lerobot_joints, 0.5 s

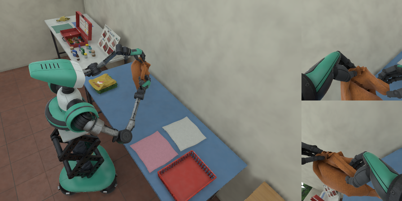R joints 50 31 -43 98 49 -22 95, 615 13 400, 19 98 0, 98 -19 0, 37, tips 15 21 124, 21 73 126, 4 73 125, -12 73 122, -27 76 109. L joints 80 18 -35 89 31 -80 26, 641 65 520, 48 -12 -87, -84 22 -49, 2, tips 16 -36 125, 22 -53 127, 3 -52 127, -12 -48 122, -28 -49 109. Torso joints 305. Base. Camera -109 -1048 1395, 44 56 -70, 83 -56 7
{"right_j1.pos": 50.5, "right_j2.pos": 31.5, "right_j3.pos": -42.9, "right_j4.pos": 97.5, "right_j5.pos": 49.5, "right_j6.pos": -21.5, "right_j7.pos": 94.5, "right_grip.pos": 39, "right_thumb_x.pos": 15.1, "right_thumb_y.pos": 20.8, "right_thumb_z.pos": 124.3, "right_index_x.pos": 21.2, "right_index_y.pos": 72.6, "right_index_z.pos": 125.7, "right_middle_x.pos": 3.9, "right_middle_y.pos": 73.0, "right_middle_z.pos": 125.4, "right_ring_x.pos": -12.4, "right_ring_y.pos": 73.4, "right_ring_z.pos": 121.8, "right_little_x.pos": -27.5, "right_little_y.pos": 75.7, "right_little_z.pos": 109.3, "left_j1.pos": 79.8, "left_j2.pos": 17.8, "left_j3.pos": -35.2, "left_j4.pos": 89.0, "left_j5.pos": 31.3, "left_j6.pos": -80.3, "left_j7.pos": 25.5, "left_grip.pos": 2, "left_thumb_x.pos": 16.5, "left_thumb_y.pos": -35.5, "left_thumb_z.pos": 125.2, "left_index_x.pos": 21.5, "left_index_y.pos": -53.4, "left_index_z.pos": 126.6, "left_middle_x.pos": 3.0, "left_middle_y.pos": -52.4, "left_middle_z.pos": 126.9, "left_ring_x.pos": -12.5, "left_ring_y.pos": -47.8, "left_ring_z.pos": 121.8, "left_little_x.pos": -27.6, "left_little_y.pos": -49.1, "left_little_z.pos": 108.9, "t1.pos": 304.6, "forward.pos": 0.0, "left.pos": 0.0, "turn_left.pos": 0.0}

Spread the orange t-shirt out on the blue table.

{"right_j1.pos": 49.6, "right_j2.pos": 31.0, "right_j3.pos": -42.5, "right_j4.pos": 97.7, "right_j5.pos": 48.1, "right_j6.pos": -21.3, "right_j7.pos": 94.8, "right_grip.pos": 19, "right_thumb_x.pos": 15.2, "right_thumb_y.pos": 29.3, "right_thumb_z.pos": 124.3, "right_index_x.pos": 21.2, "right_index_y.pos": 60.5, "right_index_z.pos": 125.7, "right_middle_x.pos": 4.0, "right_middle_y.pos": 63.0, "right_middle_z.pos": 125.4, "right_ring_x.pos": -12.3, "right_ring_y.pos": 63.3, "right_ring_z.pos": 121.8, "right_little_x.pos": -27.6, "right_little_y.pos": 66.0, "right_little_z.pos": 109.3, "left_j1.pos": 79.8, "left_j2.pos": 17.8, "left_j3.pos": -35.2, "left_j4.pos": 89.0, "left_j5.pos": 31.3, "left_j6.pos": -80.3, "left_j7.pos": 25.5, "left_grip.pos": 0, "left_thumb_x.pos": 20.9, "left_thumb_y.pos": -78.0, "left_thumb_z.pos": 101.7, "left_index_x.pos": 18.1, "left_index_y.pos": -26.9, "left_index_z.pos": 113.8, "left_middle_x.pos": 4.9, "left_middle_y.pos": -38.9, "left_middle_z.pos": 119.1, "left_ring_x.pos": -12.2, "left_ring_y.pos": -47.1, "left_ring_z.pos": 121.3, "left_little_x.pos": -27.8, "left_little_y.pos": -49.6, "left_little_z.pos": 108.8, "t1.pos": 304.6, "forward.pos": 0.0, "left.pos": 0.0, "turn_left.pos": 0.0}
